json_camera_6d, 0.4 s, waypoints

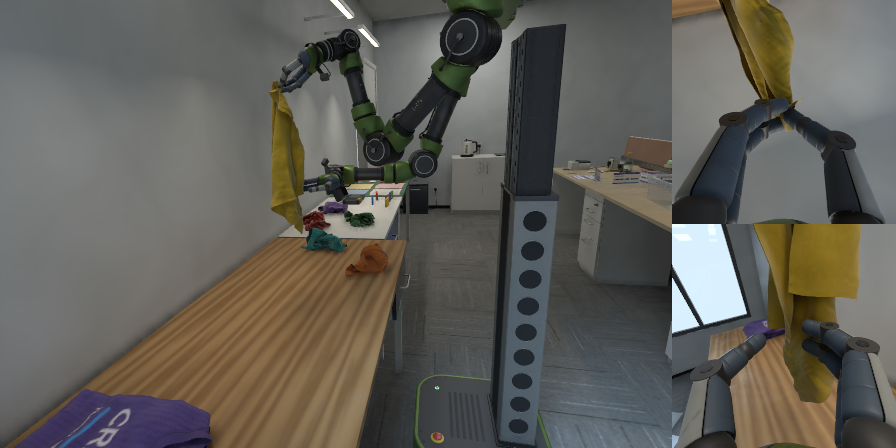R -101 -119 1275, -66 29 -69, -74 -13 66, 39, tips 0 -29 145, 12 27 146, -12 27 146. L -163 -426 1147, -77 61 21, -30 -6 -95, 0, tips 0 8 144, 12 -4 147, -12 -5 144. Base. Camera 1411, -6 -96 -27
{"right": {"position": [-0.101, -0.119, 1.275], "rotation": [-0.107, -0.948, -0.301, -0.742, -0.126, 0.659], "gripper": 0.039, "thumb": [0.000, -0.029, 0.145], "index": [0.012, 0.027, 0.146], "middle": [-0.012, 0.027, 0.146]}, "left": {"position": [-0.163, -0.426, 1.147], "rotation": [0.568, 0.791, -0.226, -0.302, -0.055, -0.952], "gripper": 0.000, "thumb": [0.000, 0.008, 0.144], "index": [0.012, -0.004, 0.147], "middle": [-0.012, -0.005, 0.144]}, "base": [0.000, 0.000, 0.000]}

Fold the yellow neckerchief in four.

{"right": {"position": [-0.111, -0.116, 1.265], "rotation": [-0.101, -0.949, -0.299, -0.735, -0.131, 0.665], "gripper": 0.039, "thumb": [0.000, -0.029, 0.146], "index": [0.012, 0.028, 0.147], "middle": [-0.012, 0.028, 0.147]}, "left": {"position": [-0.162, -0.427, 1.147], "rotation": [0.569, 0.790, -0.228, -0.300, -0.059, -0.952], "gripper": 0.000, "thumb": [0.000, -0.012, 0.133], "index": [0.012, 0.014, 0.138], "middle": [-0.012, 0.007, 0.139]}, "base": [0.000, 0.000, 0.000]}
